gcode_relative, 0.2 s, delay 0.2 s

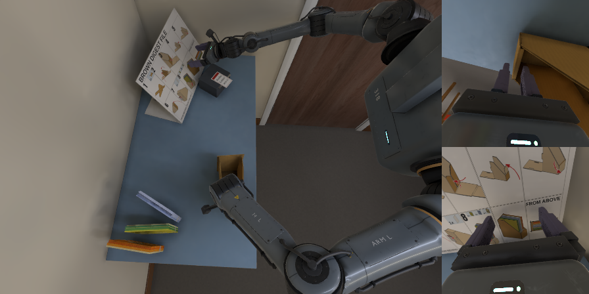R 672 -479 945, 84 -20 -50, -23 -97 0, 94. L 457 211 907, -21 -3 -98, 13 -99 0, 26. Base. Camera 529 342 1828, 0 -38 -93, -100 -5 2

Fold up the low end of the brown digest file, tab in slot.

T1 G91 G1 X7.0 Y-1.7 Z-3.8
T2 G91 G1 X2.7 Y7.6 Z28.0 A0.0 B-1.0 C0.0 S26.5
